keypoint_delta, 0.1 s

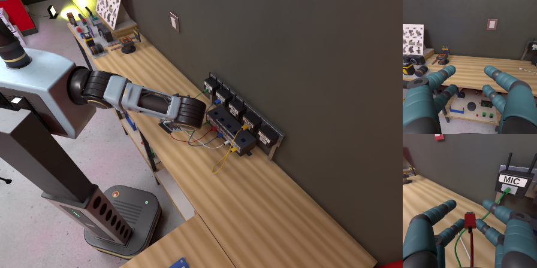R -99 831 880, 23 22 95, 97 0 -23, 41, tips 19 -29 131, 19 28 131, -19 15 130, -19 -15 130. L -799 683 1011, 72 21 67, 68 0 -73, 44, tips 19 30 131, 19 -30 131, -19 -30 131, -19 30 131. Base. Camera 1852, 0 79 62, 100 0 0

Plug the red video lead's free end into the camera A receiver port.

R527489461542499499542499473t500500501i500501501m500451453r500549452 L500500500500500500500500500t500500500i500500500m500500500r500500500 B500500500
